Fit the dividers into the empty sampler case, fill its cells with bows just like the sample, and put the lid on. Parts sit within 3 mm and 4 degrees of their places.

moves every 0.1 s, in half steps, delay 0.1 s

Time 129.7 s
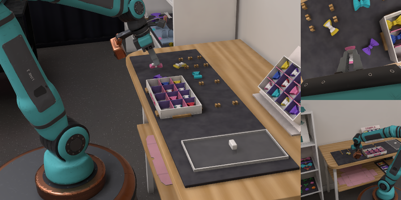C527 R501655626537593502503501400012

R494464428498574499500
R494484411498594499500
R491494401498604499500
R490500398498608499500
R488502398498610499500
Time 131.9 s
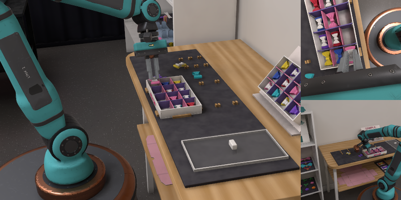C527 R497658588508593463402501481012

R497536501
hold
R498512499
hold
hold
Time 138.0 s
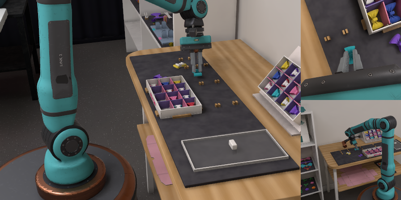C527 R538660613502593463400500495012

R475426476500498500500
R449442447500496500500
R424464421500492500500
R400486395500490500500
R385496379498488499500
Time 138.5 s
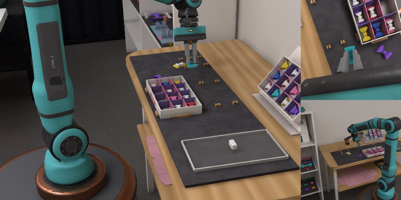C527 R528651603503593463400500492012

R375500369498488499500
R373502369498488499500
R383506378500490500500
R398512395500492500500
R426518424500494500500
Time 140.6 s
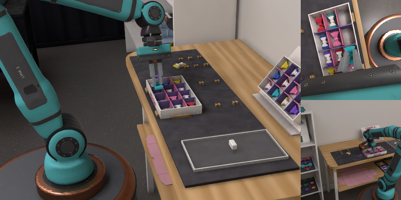C527 R500655573507593463402500482012

R497532501498500499500
R497538501
R499538502
R498534499500500500500
R498522499
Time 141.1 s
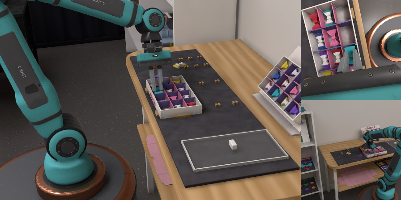C527 R500662573507592462402500482012

R498512499
hold
hold
R497498501500500500504
hold
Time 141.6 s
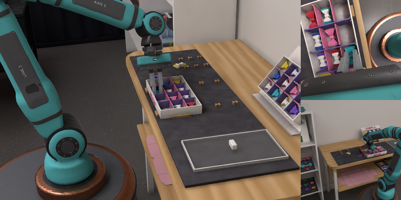C527 R500664573507593463402500482013

hold
R500488500
R500478500
R500460500
R499446502
R500432511504506501500
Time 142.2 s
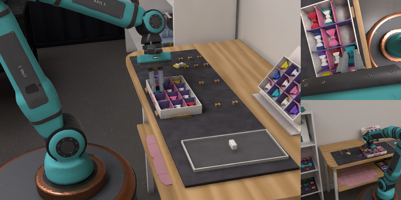C527 R500660573507593463402500483016

R505430527508514501500
R514446556516526502500
R524468585525540501503
R533492619536556500500
R543504644546568498500
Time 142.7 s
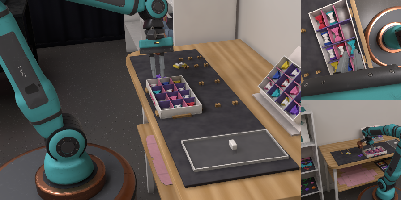C527 R502650582501596471400501497019

R549510663550576491500
R556512672552580485500
R559512677552582479500
R562510674552582474500
R561508665547580470500
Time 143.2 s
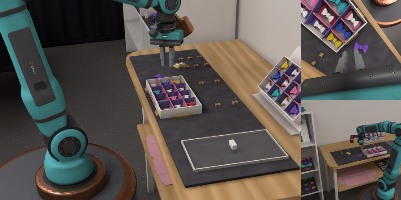C527 R512652613502600502411501546019

R558508651541574468500
R549510629534562470500
R539514604527550474500
R527520572518534481500
R516522544511522487500
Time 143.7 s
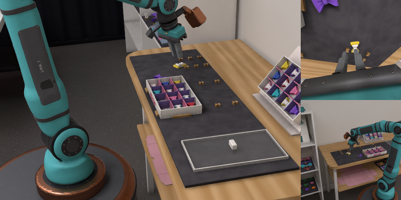C527 R523655639526595519440500580019

R507518522
hold
R499502502
hold
hold
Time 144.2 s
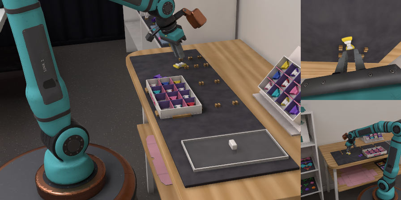C527 R524658643531593520446500584019

hold
hold
R499498497
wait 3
R499510497
R497524497
R497534497
R497536497
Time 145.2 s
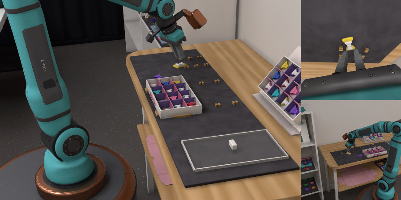C527 R525660643531593520446500584019

R498526499501500498500
R498516499
hold
hold
hold
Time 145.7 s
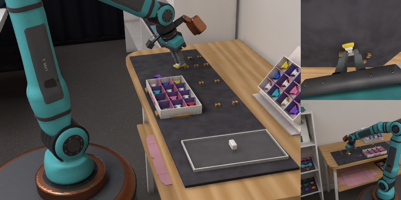C527 R524664643531593520446500584019

R498498499500500500497
hold
R498498499500500500497
hold
R498498499500500500497
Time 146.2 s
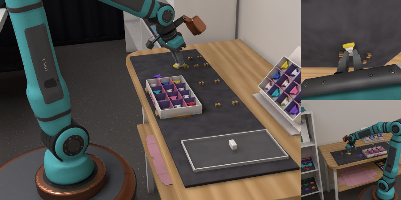C527 R524664643531593520446500584013

hold
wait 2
R498488499
R498476499
R498458499
R497444497
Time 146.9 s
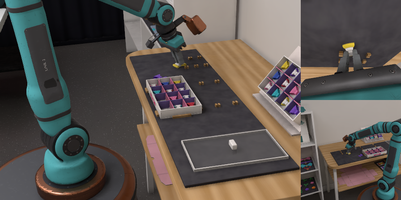C527 R524663643531593520446500584012

R496432488500496500500
R491428473500490500500
R484444445500476500500
R475462416500464500500
R468482384500452500500
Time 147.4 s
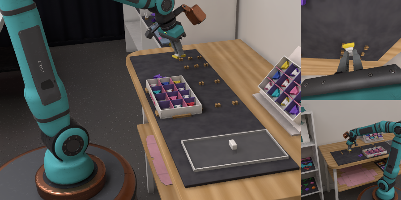C527 R523651638530593522440500580012

R461492362500444500500
R457500350500440500500
R455500349500438500500
R455502349500438500500
R456502352500438500500
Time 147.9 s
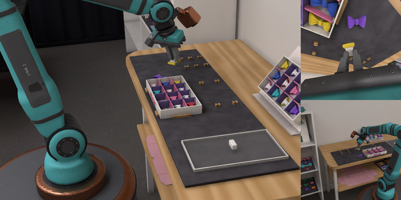C527 R516650611520593532415500552012

R457502350498438499500
R456502348497436501500
R454502345497436501500
R454502345497436501500
R457504356497442501500
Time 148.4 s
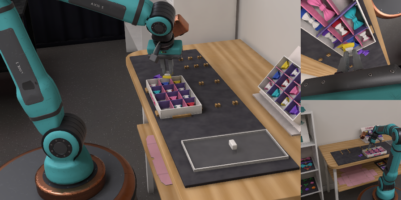C527 R509651585507592538401501517012

R462510376497450501500
R471516404497462503500
R481522436497474503500
R488522464
hold
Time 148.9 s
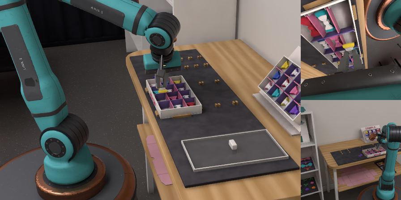C527 R502653562495592538401501484012

hold
hold
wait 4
R499500502
hold
hold
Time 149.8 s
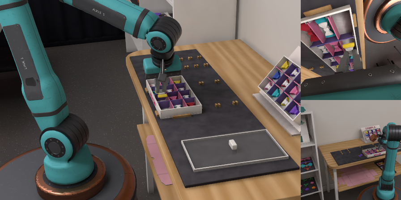C527 R502655560493593537402500482012

hold
R500506500501498498500
R500516500499498497500
R500530500
R499538502499500497500
R497540501
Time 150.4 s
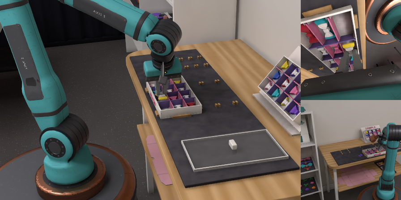C527 R502659561494593536402501481012

R498534499
R498524499
hold
hold
hold
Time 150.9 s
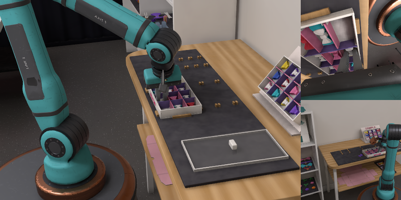C527 R502664560495593536402501482012

R497500501500500500504
hold
R497498501
R500488500
R500476500
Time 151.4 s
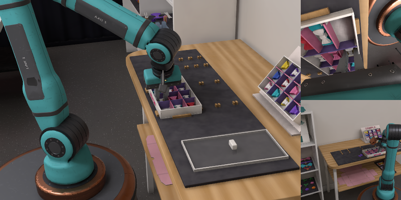C527 R502664561495593536402501482016

R500460500
R497446501
R498434510496496499500
R497432525490492498500
R498448546481484495500
